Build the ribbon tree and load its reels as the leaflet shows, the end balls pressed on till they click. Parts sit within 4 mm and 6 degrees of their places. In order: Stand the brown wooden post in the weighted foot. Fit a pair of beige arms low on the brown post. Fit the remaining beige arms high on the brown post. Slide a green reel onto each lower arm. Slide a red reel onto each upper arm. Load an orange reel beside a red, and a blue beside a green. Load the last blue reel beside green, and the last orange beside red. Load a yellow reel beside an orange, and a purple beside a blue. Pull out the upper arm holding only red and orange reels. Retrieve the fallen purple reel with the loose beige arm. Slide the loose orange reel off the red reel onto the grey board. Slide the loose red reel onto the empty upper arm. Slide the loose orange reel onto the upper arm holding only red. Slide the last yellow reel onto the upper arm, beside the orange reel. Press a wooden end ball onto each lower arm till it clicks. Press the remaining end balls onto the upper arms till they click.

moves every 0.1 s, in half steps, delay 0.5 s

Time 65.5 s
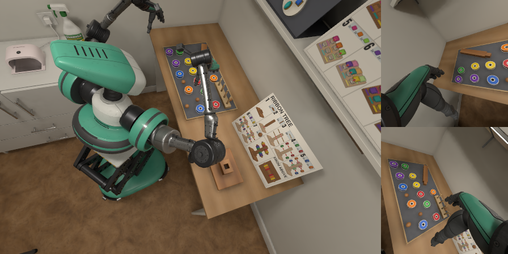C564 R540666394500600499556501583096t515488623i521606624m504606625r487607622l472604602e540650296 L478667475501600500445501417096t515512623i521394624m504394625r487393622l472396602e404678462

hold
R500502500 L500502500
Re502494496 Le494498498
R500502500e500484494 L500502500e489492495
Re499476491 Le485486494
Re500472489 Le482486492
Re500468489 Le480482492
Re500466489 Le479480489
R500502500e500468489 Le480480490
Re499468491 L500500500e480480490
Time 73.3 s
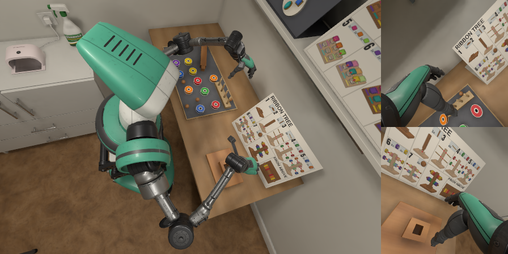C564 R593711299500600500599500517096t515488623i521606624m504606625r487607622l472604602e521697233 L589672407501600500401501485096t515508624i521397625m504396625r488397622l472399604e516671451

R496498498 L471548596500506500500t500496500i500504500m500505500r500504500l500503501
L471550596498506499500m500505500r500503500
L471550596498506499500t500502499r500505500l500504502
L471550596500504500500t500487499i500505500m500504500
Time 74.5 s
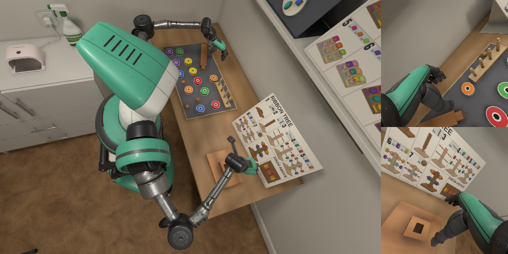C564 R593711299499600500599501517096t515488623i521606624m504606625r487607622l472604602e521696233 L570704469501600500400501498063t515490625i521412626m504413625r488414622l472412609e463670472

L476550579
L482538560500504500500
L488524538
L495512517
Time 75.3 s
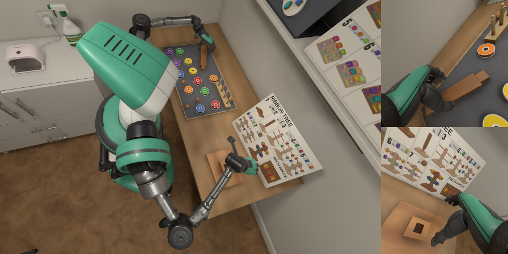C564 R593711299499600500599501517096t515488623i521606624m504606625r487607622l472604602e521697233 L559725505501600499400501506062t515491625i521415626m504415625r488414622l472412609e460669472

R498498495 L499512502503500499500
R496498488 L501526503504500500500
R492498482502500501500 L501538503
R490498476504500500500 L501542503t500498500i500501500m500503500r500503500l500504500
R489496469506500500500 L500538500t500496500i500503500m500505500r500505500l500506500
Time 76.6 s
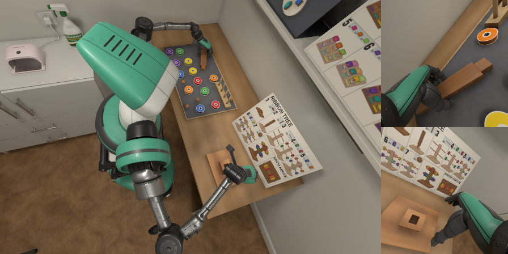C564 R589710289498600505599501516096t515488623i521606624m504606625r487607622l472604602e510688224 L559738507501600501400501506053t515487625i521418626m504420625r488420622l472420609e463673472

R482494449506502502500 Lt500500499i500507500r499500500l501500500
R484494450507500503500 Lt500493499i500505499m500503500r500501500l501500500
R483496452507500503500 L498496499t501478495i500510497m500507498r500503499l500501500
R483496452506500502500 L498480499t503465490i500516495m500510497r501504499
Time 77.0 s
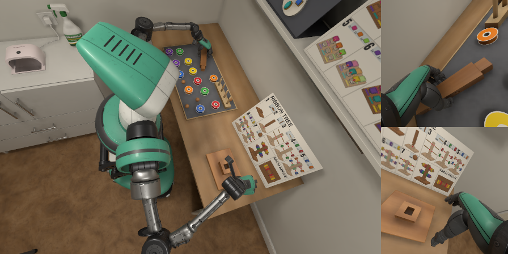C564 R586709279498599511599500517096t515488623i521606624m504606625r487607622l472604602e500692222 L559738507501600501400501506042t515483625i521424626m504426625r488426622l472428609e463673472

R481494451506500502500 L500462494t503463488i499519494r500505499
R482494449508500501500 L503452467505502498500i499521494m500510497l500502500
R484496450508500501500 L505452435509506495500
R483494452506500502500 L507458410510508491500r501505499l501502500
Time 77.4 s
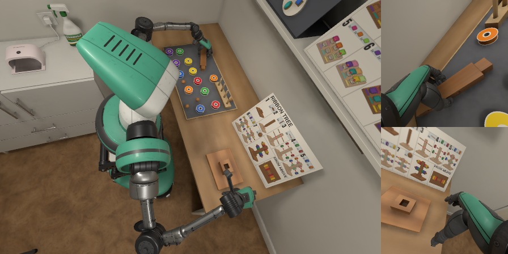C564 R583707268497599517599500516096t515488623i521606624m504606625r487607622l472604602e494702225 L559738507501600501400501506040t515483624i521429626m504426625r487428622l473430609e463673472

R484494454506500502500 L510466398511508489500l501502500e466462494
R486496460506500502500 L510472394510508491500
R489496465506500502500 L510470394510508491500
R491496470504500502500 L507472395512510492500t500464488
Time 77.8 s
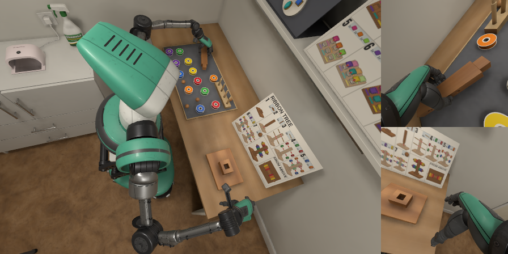C564 R579706258496597522599500516096t515488623i521606624m504606625r487607622l472604602e490707228 L559732504501600503400501506036t516479624i520428626m504428625r487429622l472432609e460670472

R493496475504500500500 L510470394511510489500
R494498484 L510470394511508489500
R496498490 L510472394510508491500
R498498495 L510472394510510491500
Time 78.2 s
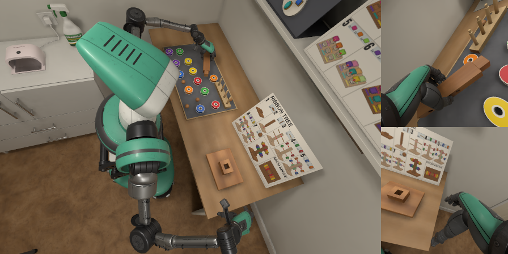C564 R576705248495596527599501516096t515488623i521606624m504606625r487607622l472604602e488709229 L562724484509599511401507513036t517479624i520428626m503429625r488430622l473433609e453661471

L510472394513510490500
L511470394513508490500t499464488
L511470394511508489500
L510472394511510489500
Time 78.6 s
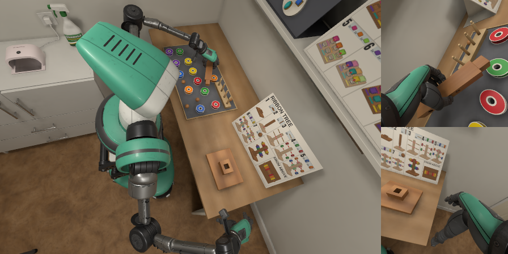C564 R574705243495595530599501516096t515488623i521606624m504606625r487607622l472604602e487710229 L564718461516597519403512520036t517479625i520428626m503429625r488430622l473433609e451658470

L510472394513510490500
L510474394515510491500e599580481
L509478391515512489500
L509482391519514486500
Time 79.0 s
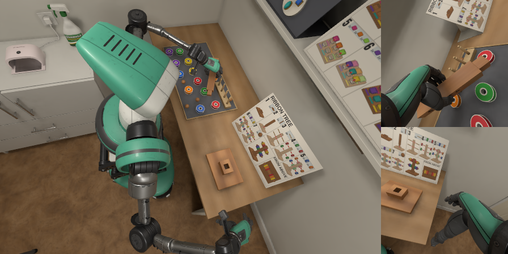C564 R574704243494595530599501516096t515488623i521606624m504606625r487607622l472604602e487710229 L567712438525593527405517528036t517479625i520428626m503429625r488430622l473433609e458666472

L507486390522516483500
L507488390523518481500
L508492393524520480500t499464488
L508496397526520480500e580524432
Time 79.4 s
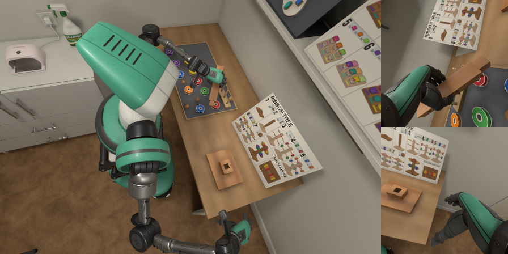C564 R574704243494595530599501516096t515488623i521606624m504606625r487607622l472604602e487710229 L570706415533588534409521536036t516479625i520428626m503429625r488430622l473433609e475682470

L505498398526518480500e575514429
L505496398524518480500e568508426
L507496399524520480500e559504427
L507498399526520480500e554500427
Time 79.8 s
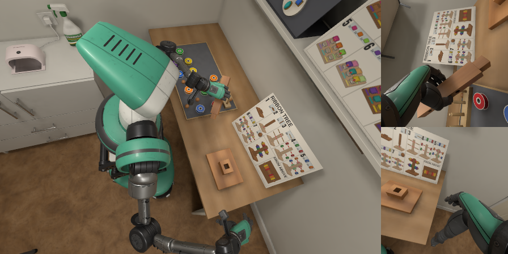C564 R574704243494595530599501516096t515488623i521606624m504606625r487607622l472604602e487710229 L572703392547577542416524549036t516479625i520428626m503429625r488430622l473433609e498696458

L507498399526520480500t498464488m501509498r500505499e549494425
L507496401526518480500e543490427
L508496402524520480500e536488428
L508498402523520481500e532486429
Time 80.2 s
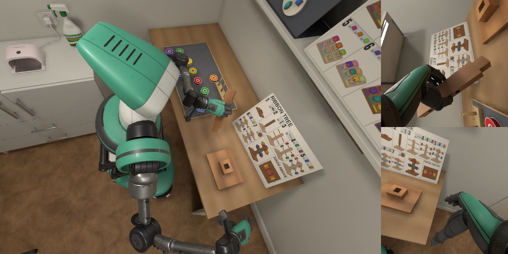C564 R574704243494595530599501516096t515488623i521606624m504606625r487607622l472604602e487710229 L575701369564560548428525565036t516479625i520428626m503429625r488430622l473433609e515700443

L508498402525520482500e527482429
L508498402526520480500e523480429
L509498404524520480500e518480432
L510498409523518481500e512486436
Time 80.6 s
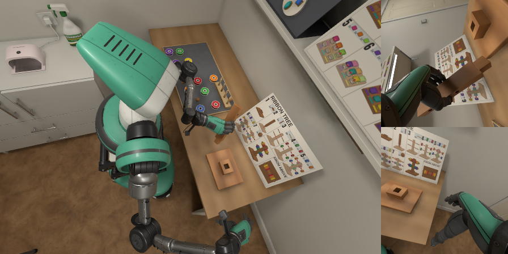C564 R574704243494595530599501516096t515488623i521606624m504606625r487607622l472604602e487710229 L578700347578540548441520578036t515479624i521428626m504428625r487429622l473433609e526699426

L509498415521518485500e500508442
L506498433516514487500e490526457
L504498458510510491500e487528473
L503498482t501465488m501510497r501507498e493516491
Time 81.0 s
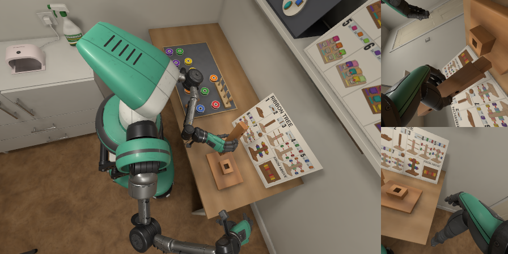C564 R574704243494595530599501516096t515488623i521606624m504606625r487607622l472604602e487710229 L580699325589519542455511589036t514479624i521429626m504428626r487429622l473433609e532695410

hold
hold
hold
hold
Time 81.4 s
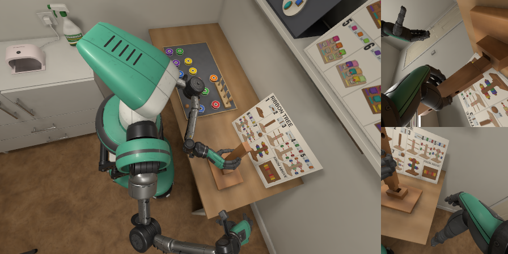C564 R574705243494595530599501516096t515488623i521606624m504606625r487607622l472604602e487710229 L582698307594501534466501594036t514479624i521429626m504428626r487429622l473433609e533696397

hold
hold
hold
hold
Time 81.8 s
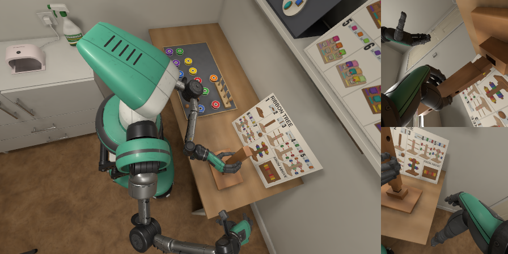C564 R574704243494595530599501516096t515488623i521606624m504606625r487607622l472604602e487710229 L583698304595499532468500595036t515479624i521429626m505428626r488429622l473434609e532698396

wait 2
Lt502465488l499500500
L498498499503500499500
L496500498503500497500e496506498
L493502497504502495500e492514499
L493504497502502494500e492518499
L493504497502500494500e492518499
L496506498503500497500e494514500
L498506499
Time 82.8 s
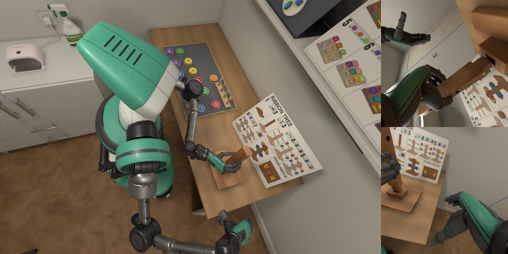C564 R574704243494595530599501516096t515488623i521606624m504606625r487607622l472604602e487710229 L583698304595499531469499595036t515479624i521429626m505428626r488429622l473434609e532698396

L499510502
L500510500e491516501
L500510500e487522501
L498508499e488520502
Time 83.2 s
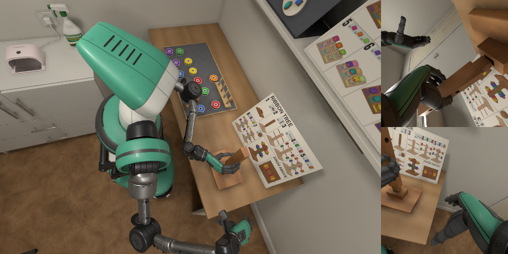C564 R574705243494595530599501516096t515488623i521606624m504606625r487607622l472604602e487710229 L581699303595495531469498595036t515479624i521429626m505428626r488429622l473434609e531702395

L497508501e493514501
L500510500
L500510500
L500508500
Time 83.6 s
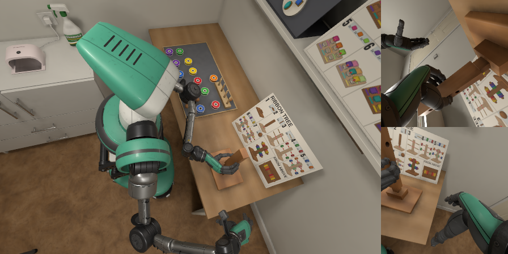C564 R574704243494595530599501516096t515488623i521606624m504606625r487607622l472604602e487710229 L581701303595494531469497595036t515479624i521429626m505428626r488429622l473434609e529704395

L500508500
L500508500
L500508500
L499510502t501471491i500517495m500508497r500505499e491514501
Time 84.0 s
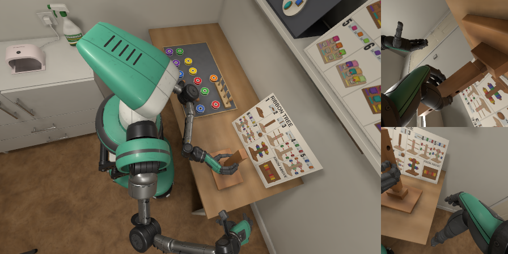C564 R574704243494595530599501516096t515488623i521606624m504606625r487607622l472604602e487710229 L581703303595494531469497595036t515479624i521429626m505428626r488429622l473434609e527707395

Lt500489498i500506499m500503499r500502500e491514501
L500502500t500501500i500499500m500499500r500499500
Lt500501500m500499500r500499500l500498500
Lt500501500i500498500m500498500r500498500l500497500
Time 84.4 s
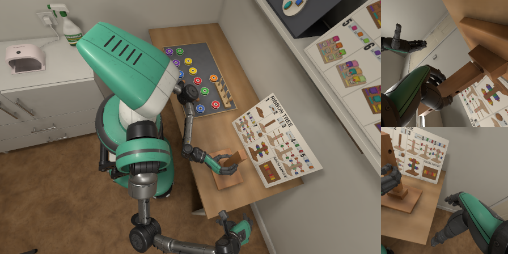C564 R574704243494595530599501516096t515488623i521606624m504606625r487607622l472604602e487710229 L581705303595494531469497595036t515479624i521429626m505428626r488429622l473434609e527708395

Lt500501500i500498500m500498500r500497500l500497500
Lt500505500i500495500m500495500r500495500l500494500
Lt500509500i500491500m500491500r500491500l500486500
Lt500510500i500490500m500489500r500489499l500483500
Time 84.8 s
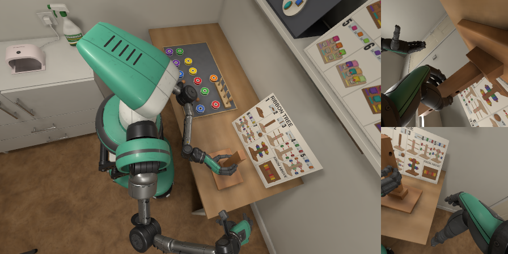C564 R574704243494595530599501516096t515488623i521606624m504606625r487607622l472604602e487710229 L582707303595494531469497595038t516481625i521428626m504428625r488428622l473434609e526710395

Lt500506500m500493500
Lt500502500
L497500501r500499500
L488500497
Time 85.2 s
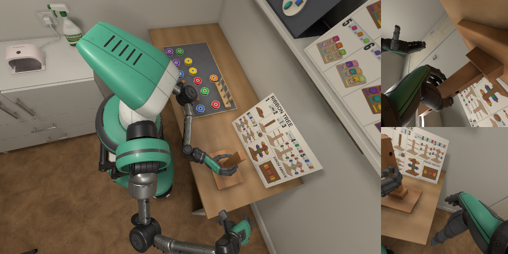C564 R574704243494595530599501516096t515488623i521606624m504606625r487607622l472604602e487710229 L582707303595494531469497595044t516484625i521424626m504424626r488425622l473429609e526710395

L475502492e488514493
L458502487e474532485
L440502482t500499500e467540480
L442502482e464540478
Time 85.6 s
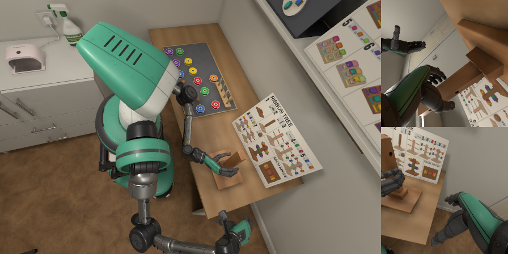C564 R574704243494595530599501516096t515488623i521606624m504606625r487607622l472604602e487710229 L582707303595494531469497595063t515493625i521415626m504415626r488414621l473412609e526710395

L457500489e470530483
L474500494
hold
hold
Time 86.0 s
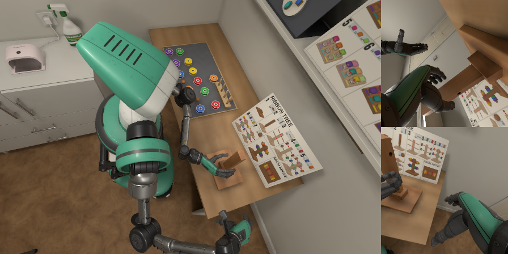C564 R574704243494595530599501516096t515488623i521606624m504606625r487607622l472604602e487710229 L576707302595494530469497595063t515492625i521415626m504414626r488414621l473412609e523713393

hold
Lt500501500i500499500
Lt500506500i501493500m500496500r500509499l500502501
Lt500513500i501488500m501489500r500528489l502520500
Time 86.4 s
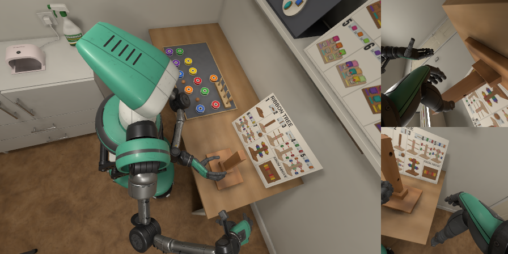C564 R574704243494595530599501516096t515488623i521606624m504606625r487607622l472604602e487710229 L567708299595494530469497595062t515492625i521415626m504414626r488414621l473412609e517719390

Lt500517499i502483499m502483500r502542466l506544484
Lt500514498i502489499m502484499r503534452l506545460
Li501493498m501490499r502516463l503524455
Lr501503483l500504472
Lm500499500l499497490
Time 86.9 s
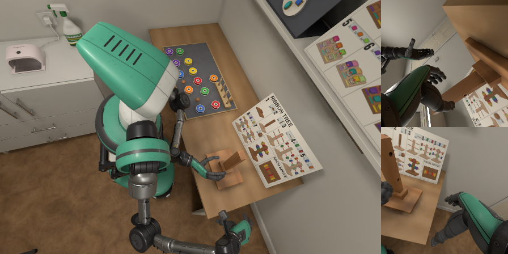C564 R574704243494595530599501516096t515488623i521606624m504606625r487607622l472604602e487710229 L567708299595494531469497595066t515493625i521412626m504414626r488416621l473413609e517719390

Lr500499495l501499495
hold
hold
hold
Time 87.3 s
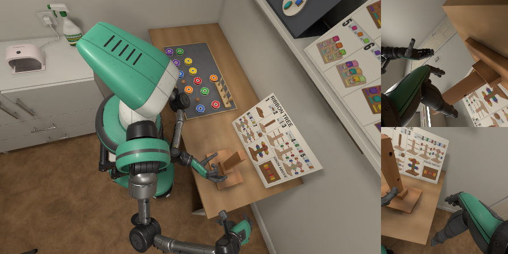C564 R574704243494595530599501516096t515488623i521606624m504606625r487607622l472604602e487710229 L567708299595494531469497595096t515511623i524397625m506395625r490460574l479463572e517719390

Rr500497501
Ri501500500m501500500r500476499l501488505
Ri502500500m502500500r501442481l505457504
Ri502500500r502441455l507438480
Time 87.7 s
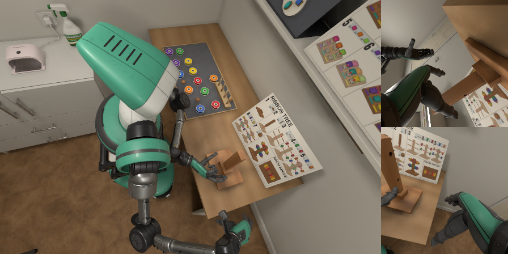C564 R574704243494595530599501516096t515488623i521606624m504606625r487607622l472604602e487710229 L567708299595494531469497595096t515512623i523398626m506394625r490460567l479461560e517719390

Rr503465451l505452456
Rr501491469l503480459
hold
Rr500500498l500501492
Rr500500498
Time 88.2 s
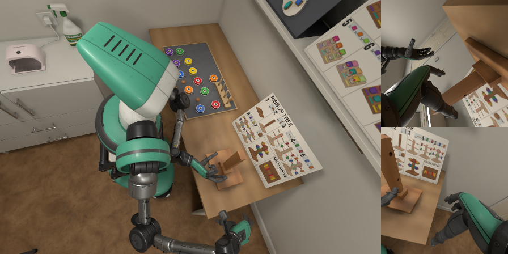C564 R574704243494595530599501516096t515488623i522605624m505606625r487575619l474586609e487710229 L567708299595494531469497595096t515512623i523398626m506394625r490460566l479461560e517719390

Rl500501497
Rr500500498
Rr500500498
hold
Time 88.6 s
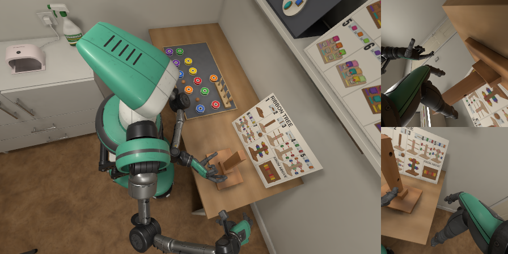C564 R574704243494595530599501516096t515488623i523606624m506606625r490540570l479538564e487710229 L567708299595494531469497595096t515512623i523398626m506394625r490460566l479461560e517719390

Rr500500498
hold
hold
hold
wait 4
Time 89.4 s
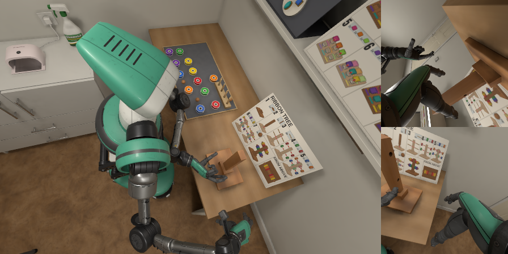C564 R574704243494595530599501516096t515488623i523606624m506606625r490540566l478539559e487710229 L567708299595494531469497595096t515512623i523398625m506394625r490460566l479461560e517719390

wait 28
R497498503t500502501i500498501m500498500 L507482503497498503500t500498501i500499500m500503500
R492498508500498500500t500505501i500495501 L518464508493498506500t500496501i500501500
R486498514498498499500t500516504i500489503m500492501r500501498l500500498 L532440511489496511500t500493502i501500500m500501501e524472495
R482498516498496499500t500502501i501495500m500496500r500501500l501500500 L545422517487492516500t500487503i500503501m500503501r500500499l500500499e548442494
R479498519496494498500t500501500m500496500r500500501 L549408518484490517500t500496500i500503500m500505500r500500501l500499500e559420494
R475498524496494498500t500502500i500502500m501500500r500500501 L551404519483490519500m500504500r500500501l500500501e557410498
R471496529496494498500t500499500i500500499m500499500l500500501 L552402522483492519500t500502499i500502499m500504500l500500501e552402500
R467496532496494500500t500500499i500496500m500496500 L552404522483492519500i500503500m500504500e544398503
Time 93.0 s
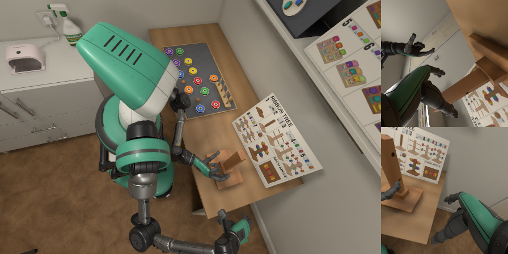C564 R573704244494595530599501517096t515492624i523601626m506604625r490540566l478539559e487710229 L569703300595498532468500595096t515510624i523398626m506396625r490460566l479461560e518719389

R464496535496492500500t500499499i500498499 L554404522483490519500i500504500m500504500e535396504
R464496535496492498500t500503499i500496500m500496500 L552406520483490519500t500499499i500505500m500504500e526396504
R465496533496492498500i500496500m500496500e480506507 L552420520482490523500t500497500m500504500e516408504
R467496532496492498500t500504500i500495500m500495500e476496501 L550440521478488526500t500496500i500504500m500504500e507424503
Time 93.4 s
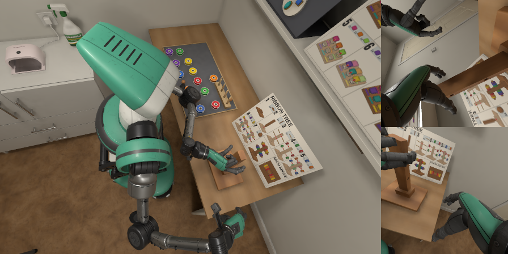C564 R568704248495596527598500520087t515498626i524599626m506600626r490540566l479539559e485712231 L580684304591515538461506592088t515504625i523402626m506400626r490460566l479461560e529703388

R471496529496492498500t500505500i500496500m500495500e478496500 L542472518477488525500t500496500i500504500m500505500e503450503
R475496524496494498500i500496500m500495500e479494498 L536504513477488525500t500494500i500504500m500505500e501472503
R479496519498496499500t500504500i500496500m500495500e484496498 L530530510477488525500t500497500i500504500m500505500e500482506
R485498515497496501500t500504500i500496500m500495500 L525548508477488525500t500497500i500504500m500505500e502486512
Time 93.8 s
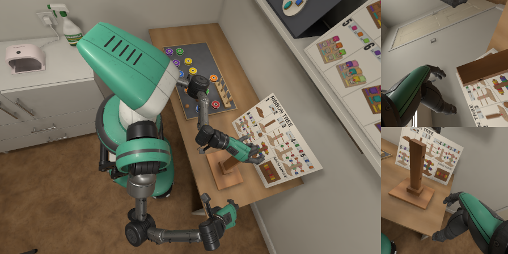C564 R560703255495597523597499526081t515498625i524593626m506595626r490540566l479539560e482715233 L592664309585533541453511588081t515502625i523407626m506406626r490460567l479461560e537681389

R488500512t500504500i500496500m500495500 L522560509479488524500t500497500i500504500m500505500e502490516
R492498508500498500500t500504500i500497500 L518560508479488524500t500494500i500504500m500505500e500492515
R496498505t500504500 L513548505483490519500t500497500i500504500m500504500e500492515
Rt500505500i500497500m500497499l500500499 L509532504488494512500t500497500e500490511
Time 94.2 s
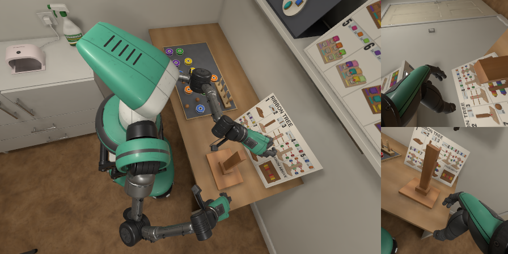C564 R554702261495598520595499530070t515503625i524588626m506589626r490540566l479539560e476715233 L600661312572555541443516580070t515496625i523412626m506412626r490460567l479461560e538669389

R498500499t500512500i500494500m500494499r500500497l500500497 L504518502t500497500e500496504
Rt500501500i500499500m500499500r501500500l501500500 L500502500t500496500e500496500
Ri500502500m500503501r500500501l500500501 Lt500499500i500501500m500501500r500500499l500500499
Lt500494500i500505500m500504499r500500498l500500498
